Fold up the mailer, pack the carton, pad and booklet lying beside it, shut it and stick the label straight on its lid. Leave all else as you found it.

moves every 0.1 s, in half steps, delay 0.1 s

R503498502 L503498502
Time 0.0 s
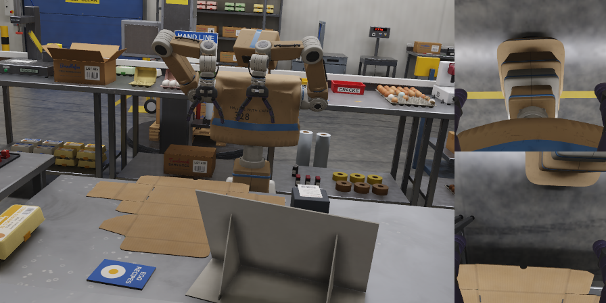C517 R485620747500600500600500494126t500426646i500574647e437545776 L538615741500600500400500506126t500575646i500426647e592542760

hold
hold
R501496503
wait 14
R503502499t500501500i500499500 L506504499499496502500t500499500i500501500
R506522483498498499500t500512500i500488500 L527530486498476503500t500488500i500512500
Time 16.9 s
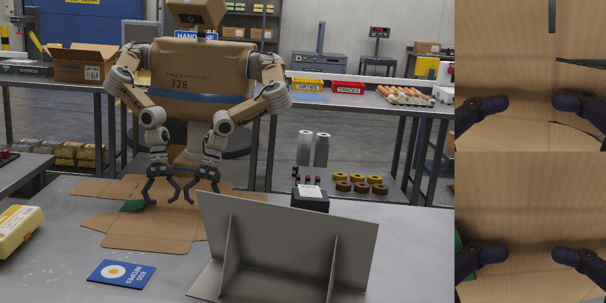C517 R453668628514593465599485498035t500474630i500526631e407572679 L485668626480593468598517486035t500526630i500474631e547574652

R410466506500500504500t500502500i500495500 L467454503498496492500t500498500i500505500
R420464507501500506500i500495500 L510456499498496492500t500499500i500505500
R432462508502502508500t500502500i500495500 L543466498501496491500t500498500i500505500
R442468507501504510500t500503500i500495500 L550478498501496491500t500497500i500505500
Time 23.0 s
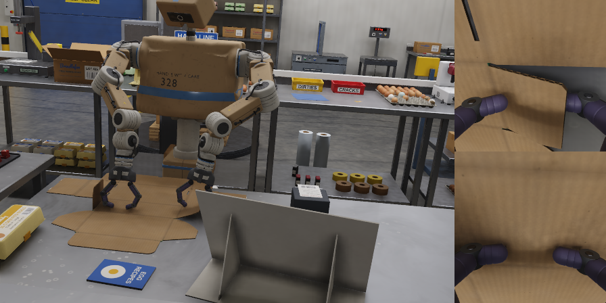C517 R420672620497595469599500489040t500471629i500528629e397574680 L481670624477596482597520485040t500529630i500472631e538575660

Rt500500502 L494486501
Ri500500503 L489474503499498497500
L488466504499498494500
L485466505498500496500
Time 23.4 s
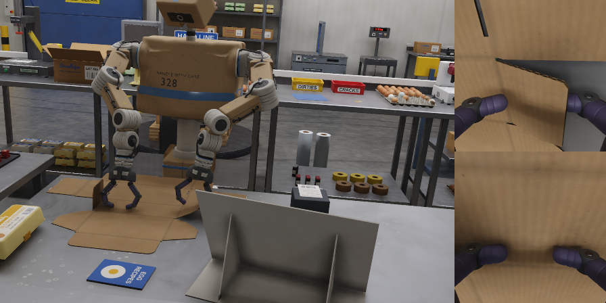C517 R420672620497595469599500489040t500471629i500528630e397574680 L480667624478596481597519486040t500529630i500472631e537574660

Ri500500503 L478466505495500497500
L469468504494500499500
L458472507493500500500
L453476508493500500500e462488500
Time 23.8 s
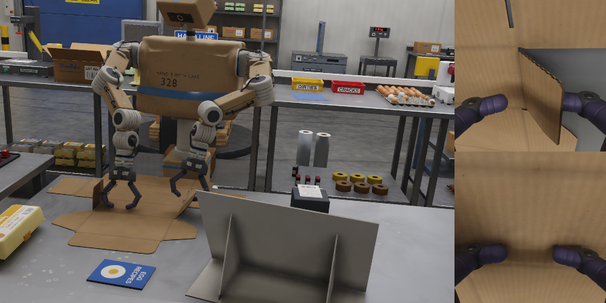C517 R420671620497595469599500489040t500471630i500528630e397574680 L475660624480595478597517485041t500529630i500472631e534570659

Rt500501502 L445484509493500500500t500499499e451492503
Ri500501503 L441492508493500500500e445500506
L443504509490500501500
L447516510490500501500
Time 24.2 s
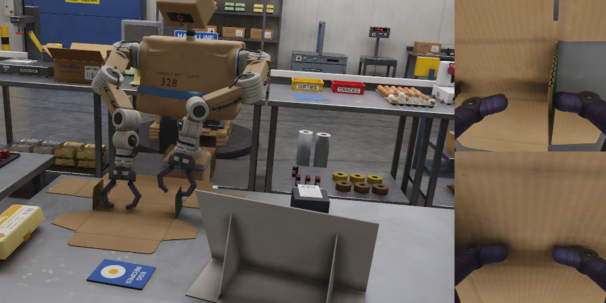C517 R420671620497595469599500489040t500472630i500528630e397574680 L464658625480594474597517485041t500529630i500472631e525568659

L453528508493500500500
L461536506t500499500
Rt500500501 L471540506497500501500
R500508504 L481538505
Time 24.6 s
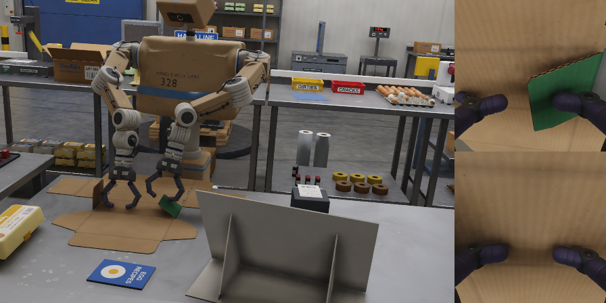C517 R419671620497595469599500489040t500472630i500528631e397574680 L454665626480593469597516484040t500529629i500472631e515573663

L489522503
hold
Rt500500501 Lt500500501
hold
R499502506
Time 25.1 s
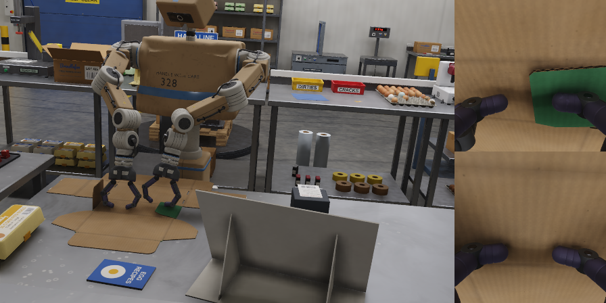C517 R420671620497595469599500489040t500471630i500528631e397574680 L451669626479593468597516484040t500528629i500472631e511577665

R496474510497500501500
R495440516494500501500 Lt500500502
R491416518t500500499i500500499 Lt500501502
R482416522497500501500i500499498
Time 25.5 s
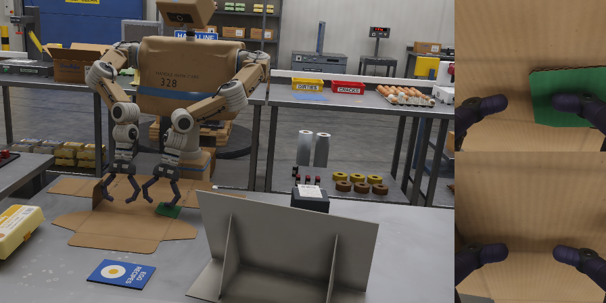C517 R419664622497594467599500490041t500472631i500529633e392569680 L451669626480593468597516484039t500527629i500472631e511577665

R466424524
R449438525
R430464525 Lt500502502
R423492523
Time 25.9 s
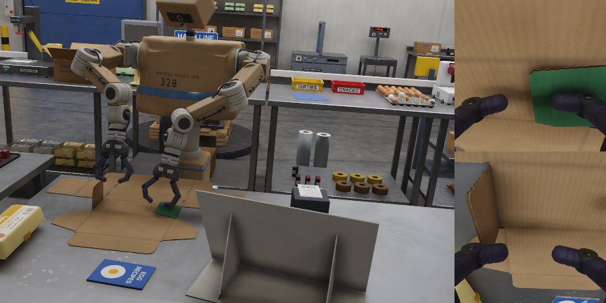C517 R410649626496594465599500489040t500472630i500528631e379557681 L451669626479593468597516484039t500528630i500472631e511577665

R443522517
R469540509
R488532504
hold
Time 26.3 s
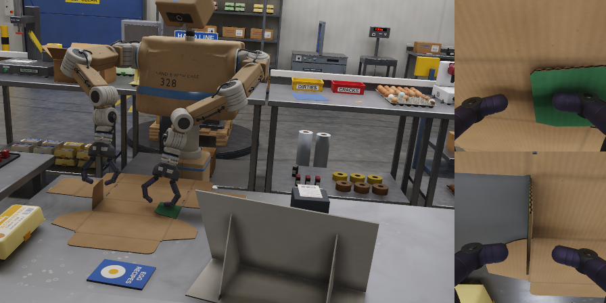C517 R400655629497594466599500489040t500472630i500528631e369559684 L451669626480593468597516484040t500528630i500472631e511577665

Lt500502502
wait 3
R503498502
R505498503
hold
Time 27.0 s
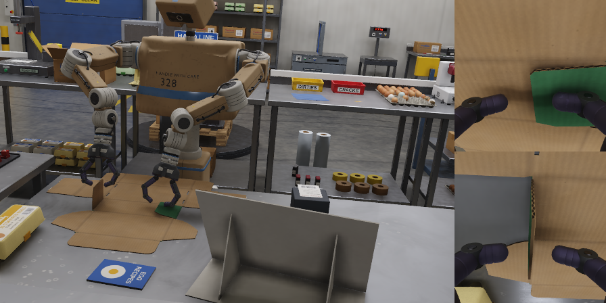C517 R400656629496594466599500489040t500472630i500528631e369560684 L451669626480593468597516484040t500528630i500472631e511577665

R503496502
hold
hold
R501500503t500505500i500495500 L522472495499498497500t500496501i500506500
R501502503 L542446488500496493500t500496500
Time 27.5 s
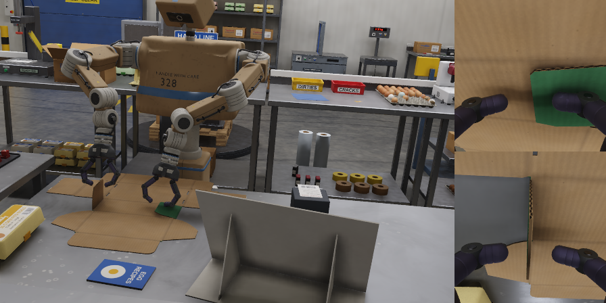C517 R400656629496594466599500489039t500472630i500528631e369560684 L451668627480593468597516484040t500529630i500472631e511577665

R503502502i500495500 L558444486499496490500t500495499
R503500502t500503500i500495500 L559462492499498490500t500497499i500506499
R502502504i500495500 L553476495500498493500t500498500i500506500e523478489
R501502503t500502500i500495500 L537488497499496494500t500503500
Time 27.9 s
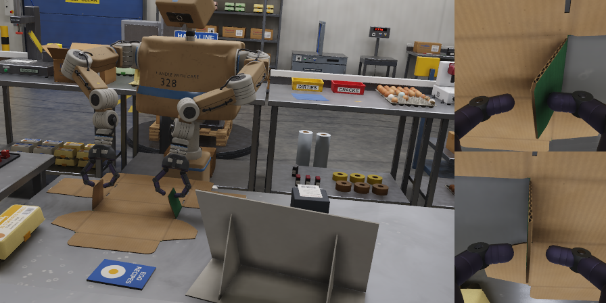C517 R400657629496594466599500489028t500477630i500521631e369560684 L463659624487593467599509486028t500523630i500479631e518570661

R501502503t500503500i500495500 L526494500499498494500i500505500
R501502503t500504500i500495500 L521498501500498496500i500505500
R501502503t500504500i500495500 L514500499500498496500i500505500
R501504503t500504500i500495500 L511502497500498496500i500505500
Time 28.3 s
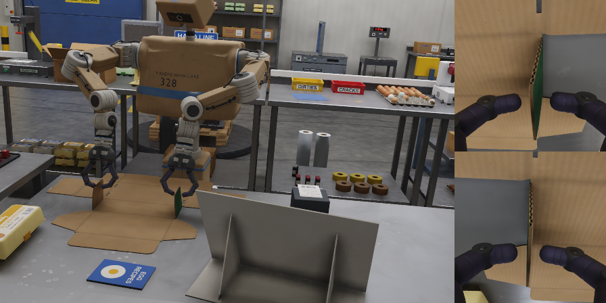C517 R400658629496594466599500489018t500481630i500516631e369561684 L468658623490594467599506488025t500526630i500485631e521568660

R501504503t500504500i500495500 L508502498500498496500i500505500
R502502504t500504500i500495500 L507500500499498497500i500505500
R502502504t500504500i500494500 L507500500498500496500i500505500
Rt500504500i500494500 L507502500498500496500i500505500
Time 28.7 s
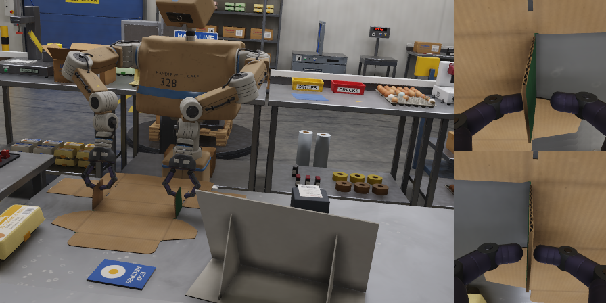C517 R400659629496594466599500489008t500486630i500510631e369562684 L469659622493594466599503489019t500527630i500490631e520568660

R502502501t500504500 L506502499499498497500t500495500i500502499
R502502501t500504500 L506500499499498497500t500491499i500505497
Rt500501499i500498499 L504500500t500491500i500502500
Rt500503497i500493495 L503498502t500493500
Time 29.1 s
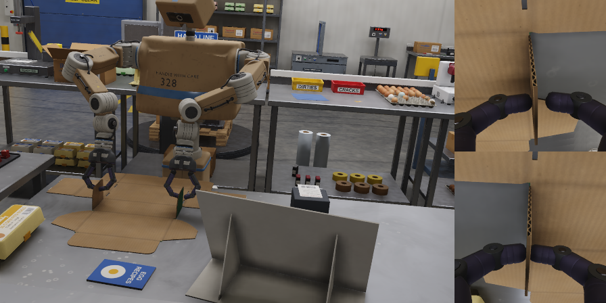C517 R400660629496594466599500489000t500490631i500506631e370563684 L470660621496594466599501489009t500520630i500495630e519569661

Rt500505496i500489493 Lt500495500
R501498503t500507495i500488492 Lt500495500
Rt500507496 Lt500495500i500501500
Lt500495500
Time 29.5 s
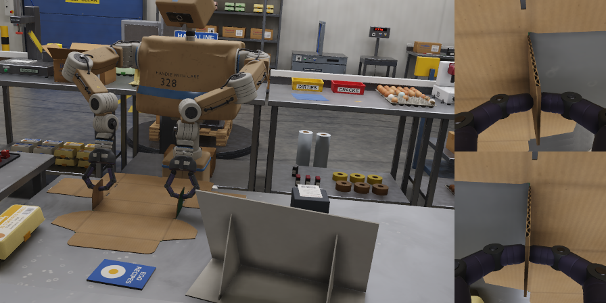C517 R400660629496594466599500489000t500490629i500504630e370563684 L470660621496594466599500489001t500514630i500495631e519569661

L505498503t500499499i500504498
R500496504 Lt500497497i500509494
L504498505t500494495i500513491
hold
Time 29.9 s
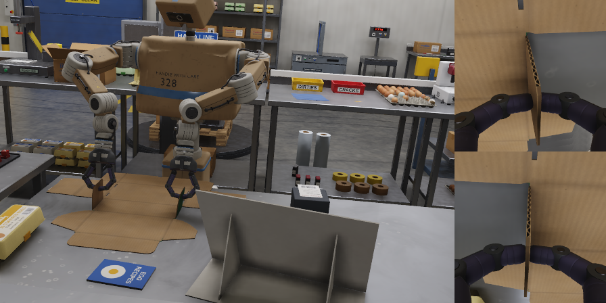C517 R400660629497594466599500489000t500490629i500504630e369563684 L471660622496594466599500489000t500512630i500496631e519569661

Lt500492496i500512492
L503496502
R514498497 L517496496
R538498488 L540496489t500493496
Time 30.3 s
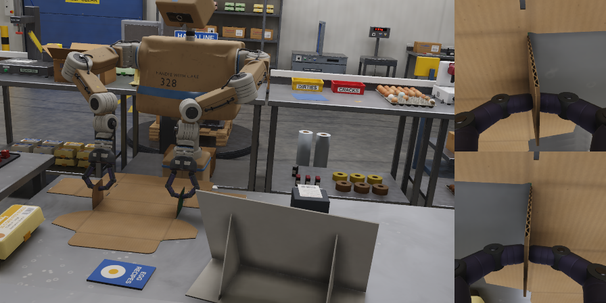C517 R400660629497594466599500489000t500490629i500505630e369563684 L471660622496594466599501489000t500511629i500496631e519569661

R556498481 L558498482
R561496481 L564498480
R561496481 L564496480
R561498481 L561496481501500498500
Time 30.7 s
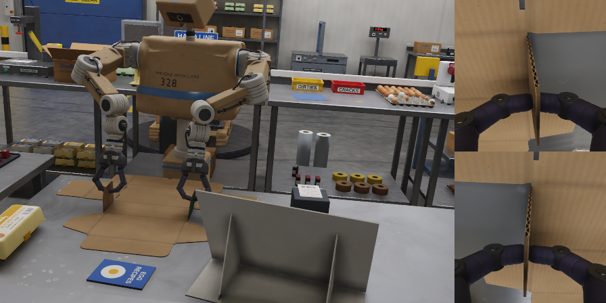C517 R411660625497594466599500489000t500490629i500505630e379564681 L482660618496594466599501489000t500511630i500496631e528568659

R549498485 L549496485
L525496494
R503496502
hold
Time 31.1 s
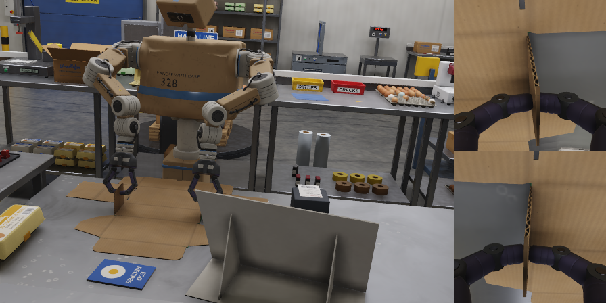C517 R420660622496594466599500489000t500490629i500505630e389566680 L490660615496594466599501489000t500511630i500496631e536568658

hold
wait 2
R496498502
L499496502
hold
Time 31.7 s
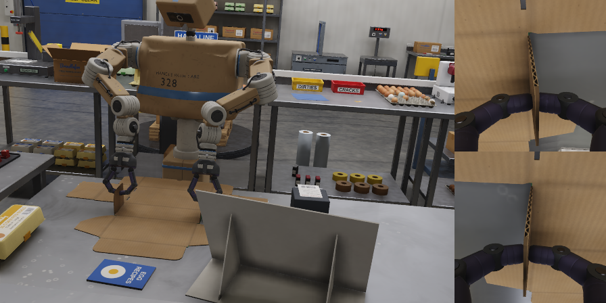C517 R419660622497594466599500489000t500490630i500505630e388566680 L490660615496594466599500490000t500511629i500496631e536568659

hold
hold
R501494503t500504498i500494497 L501494503t500497498i500507496
R501492503t500501500i500499500 L502492504t500501500i500501500
R500488504500498500500t500498500i500502500 L504490505t500502500i500498500e498490499
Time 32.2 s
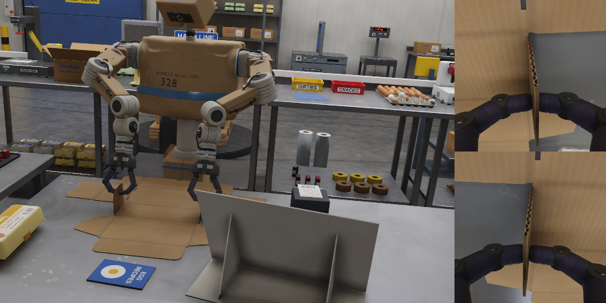C517 R419660622496594466599500489000t500489630i500505630e388566680 L490660615496594466599500490000t500512630i500496631e536568659

R498480511503498499500t500496500i500504500 L505482508502500501500t500504500i500496500
R492456521510498495500t500489500i500513499 L510456518511500502500t500509500i500485499
R481438535517498492500t500480501i500523499 L524436529520502503500t500520501i500476499
R457448551519500493500t500486501i500519500e441458513 L552448541521502504500t500513501i500480500
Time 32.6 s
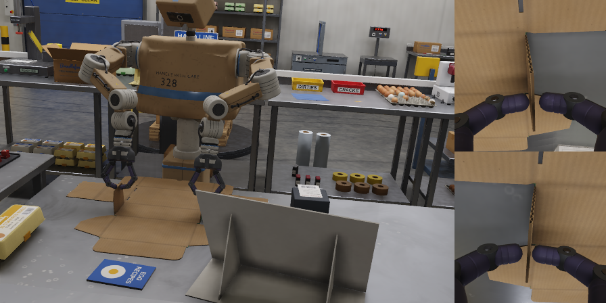C517 R418654625499596470600498491014t500482630i500513630e386563680 L492654617495595471599502490014t500519630i500488631e538564658

R435470563516500493500t500493500e423472518 L576470549518502504500i500488500
R421488571515500495500 L590488553515500502500i500496500
R419498570512498496500i500501500 L592496552513500501500t500499500
R417508571512498496500 L597506552512500500500t500499499
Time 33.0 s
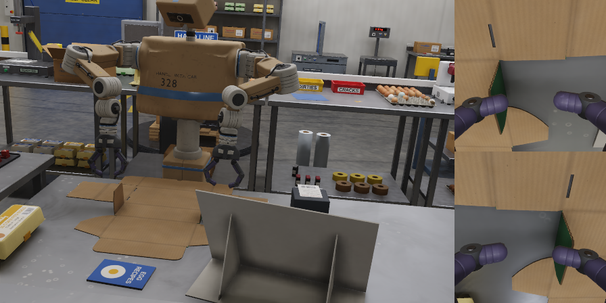C517 R404648638503598481599495491041t500471631i500528630e369556684 L508649627493598482599505489041t500530631i500472631e555559660

R417512566511500497500t500501499 L594512546511502502500e580500535
R417522559510500499500 L594522539509502501500e568502535
R418532553507500500500 L591532535508500498500
R421546548506500501500e459518536 L587546530507498497500
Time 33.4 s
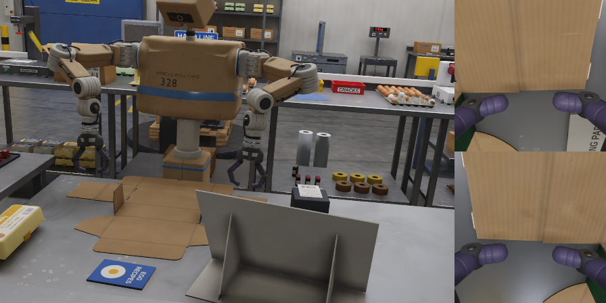C517 R386653651505599488599494491040t500471630i500528630e352557694 L528653637492599489599507489040t500529630i500472631e573559668

R430554541506500501500 L576554526504500498500
R453562530 L553562521
R477564519 L526564516501500498500
R492554509 L509554508
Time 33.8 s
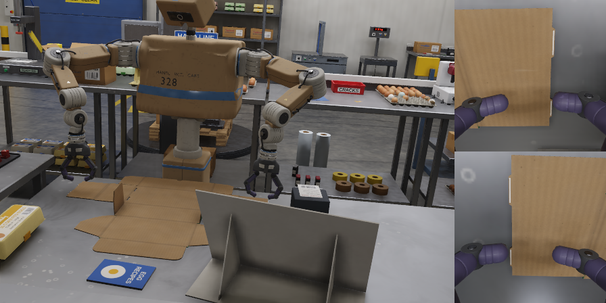C517 R374663658505599491599495491040t500472630i500528630e345562700 L541663641493599492599506489040t500529630i500472631e582564675

R500536504 L501536503
R508518502 L493518503
R512504500 L486504503
R516498501i500501501 L483500504
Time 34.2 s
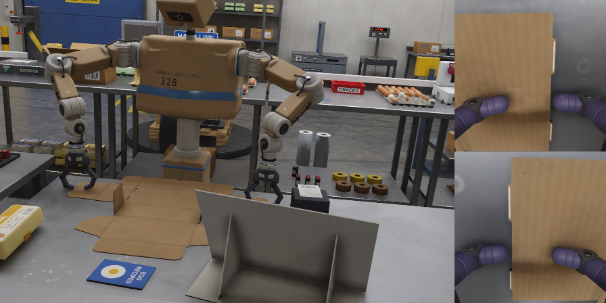C517 R374672659504599491599495491039t500472630i500527629e346568700 L542672642494599492599505489038t500529630i500474629e580569675

R516498501 L483498504i500498502
R512492500499500497500i500502502 L486492503501500503500
R509484501499500494500t500502500 L489484503500500507500i500497502
R506476501499500490500 L492478502501502510500t500499500i500501500
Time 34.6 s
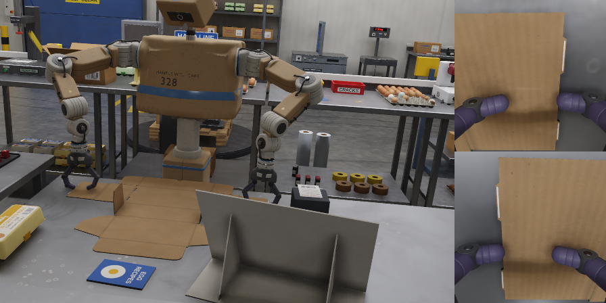C517 R376672659505599491599494491043t500468631i500528631e347568699 L540672642493599492599506490044t500533631i500472631e579569674

R508472502497498486500t500505499 L492472505501502514500t500496499i500506498
R509470501497498482500t500506499i500500499 L491468504501502517500i500508497
R510468499496498479500t500507498 L489466503501502522500
R514462499497498475500t500508498 L485462502502502527500t500493498
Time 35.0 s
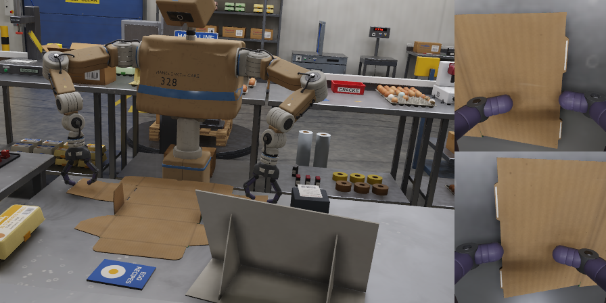C517 R377667659515598490598484491045t500467632i500528631e343566703 L539667643483598493598516488041t500535632i500478629e584567677

R516462501498498473500t500509497 L485462502504502528500i500494502
R514472499498498480500t500510497 L485472502502502520500t500490497
Rt500512496 Lt500488497
Lt500487497
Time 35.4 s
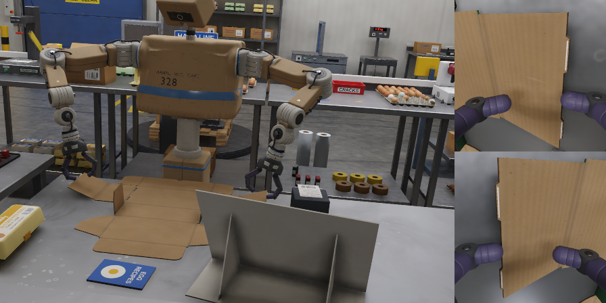C517 R378661659528595489595471492045t500467631i500528630e338564709 L538661643470595495595530488045t500536631i500474630e589565682

Rt500512497 Lt500486497
Lt500485497i500499500
R514496499499498494500t500512498 L486496503501502506500t500485497
R525486501497498482500 L479484504501502517500t500484496
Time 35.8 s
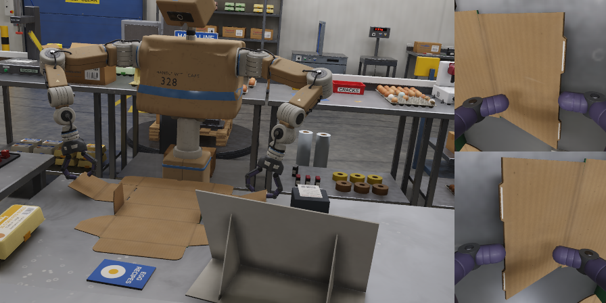C517 R378660659528595489595471492042t500469629i500528630e338564709 L539661643470595495595530488044t500533630i500472631e589565682

R537474501497498470500t500512498 L471472506503504530500t500484496
R548466502494496464500 L458464507503504537500t500484497
R557468500495494462500t500513499 L450466509504506540500t500485499
R560474502497496463500t500509503 L444472510504506535500
